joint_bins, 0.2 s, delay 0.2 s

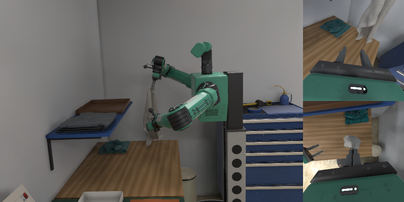R joints 109 50 -74 130 103 -103 77, 436 -190 480, 29 -1 -96, 7 -100 3, 4. L joints 77 63 -104 136 42 -17 34, 438 83 246, 33 -82 -47, -91 -41 9, 45. Torso joints 685. Base. Camera 307 1869 753, 7 -98 -18, -100 -6 -5

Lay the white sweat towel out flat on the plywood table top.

146 116 119 120 133 134 139 0 130 126 119 123 126 147 116 104 129 128 128 128
